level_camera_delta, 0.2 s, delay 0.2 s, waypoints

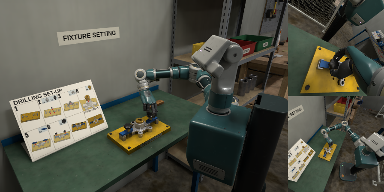R 37 577 1018, -2 100 -1, 45 0 -89, 39, tips 15 20 124, 24 74 126, 6 74 125, -10 41 66, -21 39 59. Base. Camera 678, 0 42 91, 100 0 0

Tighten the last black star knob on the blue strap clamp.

R501500501501539499484t500512498i499493499m500494498r500500497l501500497 B500500500
